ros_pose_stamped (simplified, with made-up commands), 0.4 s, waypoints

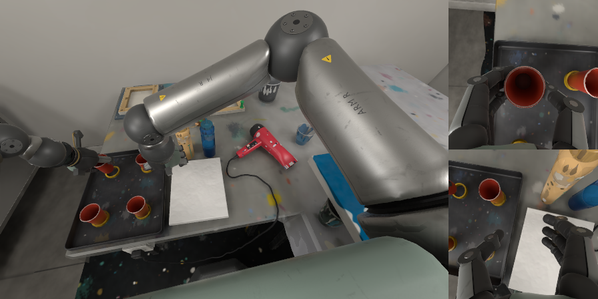R 512 113 144, 45 12 -88, 25 -97 -1, 67, tips 0 -43 145, 23 42 147, 0 41 147, -23 41 147. L 599 376 89, 47 -2 -88, -4 -100 0, 48, tips 0 35 145, 23 -22 147, 0 -31 147, -23 -23 147. Base. Camera 130 -12 646, 62 -13 -78, -19 -98 0
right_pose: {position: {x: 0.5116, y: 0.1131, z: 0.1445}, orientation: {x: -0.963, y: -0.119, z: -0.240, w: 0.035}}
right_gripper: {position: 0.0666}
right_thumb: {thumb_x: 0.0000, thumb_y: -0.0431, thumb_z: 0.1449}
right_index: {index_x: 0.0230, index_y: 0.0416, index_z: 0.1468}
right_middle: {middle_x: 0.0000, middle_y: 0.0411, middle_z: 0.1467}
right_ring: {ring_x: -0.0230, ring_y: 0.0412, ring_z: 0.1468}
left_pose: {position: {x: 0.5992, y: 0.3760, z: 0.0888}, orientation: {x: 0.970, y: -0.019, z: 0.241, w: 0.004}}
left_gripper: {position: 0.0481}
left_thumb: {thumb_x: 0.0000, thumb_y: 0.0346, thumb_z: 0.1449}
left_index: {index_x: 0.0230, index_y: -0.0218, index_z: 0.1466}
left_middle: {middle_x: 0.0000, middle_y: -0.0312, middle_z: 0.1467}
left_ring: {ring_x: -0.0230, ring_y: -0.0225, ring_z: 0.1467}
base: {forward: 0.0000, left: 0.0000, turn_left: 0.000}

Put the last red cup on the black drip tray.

right_pose: {position: {x: 0.5111, y: 0.1132, z: 0.1448}, orientation: {x: -0.963, y: -0.119, z: -0.241, w: 0.035}}
right_gripper: {position: 0.0659}
right_thumb: {thumb_x: 0.0000, thumb_y: -0.0428, thumb_z: 0.1449}
right_index: {index_x: 0.0230, index_y: 0.0415, index_z: 0.1468}
right_middle: {middle_x: 0.0000, middle_y: 0.0405, middle_z: 0.1465}
right_ring: {ring_x: -0.0230, ring_y: 0.0406, ring_z: 0.1468}
left_pose: {position: {x: 0.6057, y: 0.3757, z: 0.0606}, orientation: {x: 0.970, y: -0.019, z: 0.243, w: 0.004}}
left_gripper: {position: 0.0332}
left_thumb: {thumb_x: 0.0000, thumb_y: 0.0289, thumb_z: 0.1442}
left_index: {index_x: 0.0230, index_y: -0.0184, index_z: 0.1458}
left_middle: {middle_x: 0.0000, middle_y: -0.0282, middle_z: 0.1457}
left_ring: {ring_x: -0.0230, ring_y: -0.0182, ring_z: 0.1457}
base: {forward: 0.0000, left: 0.0002, turn_left: 0.000}
